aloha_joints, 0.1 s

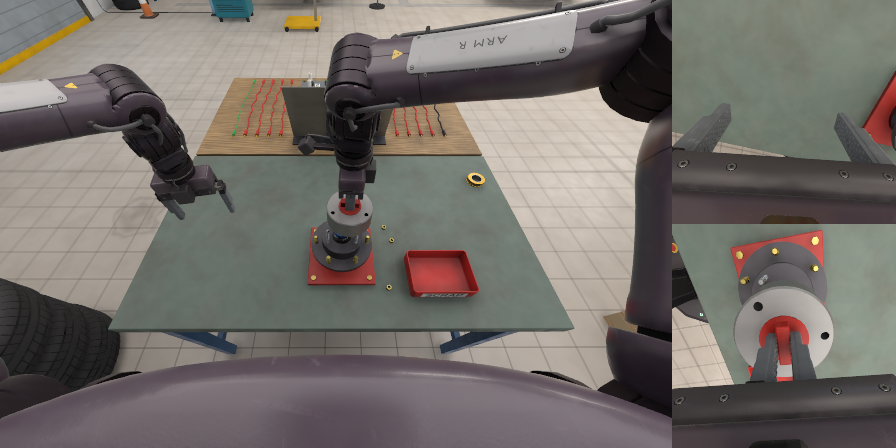R joints 118 13 -115 94 -71 26 -97, 481 -30 263, 0 -1 -100, 100 -7 0, 13. L joints 122 52 -131 99 -72 16 -38, 493 323 216, 0 0 -100, 18 -98 0, 110. Torso joints 784. Base. Head 0 55. Camera 129 4 684, 57 0 -82, 0 -100 0
[2.130, 0.916, -2.293, 1.722, -1.259, 0.284, -0.657, 1.00, 2.066, 0.236, -2.004, 1.644, -1.233, 0.455, -1.688, 0.12, 0.784, 0.000, 0.000, 0.000, -0.001, 0.961]

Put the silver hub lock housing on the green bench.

[2.129, 0.914, -2.292, 1.725, -1.259, 0.283, -0.654, 1.00, 2.085, 0.382, -2.037, 1.720, -1.239, 0.431, -1.664, 0.00, 0.785, 0.000, 0.000, 0.000, 0.001, 0.962]
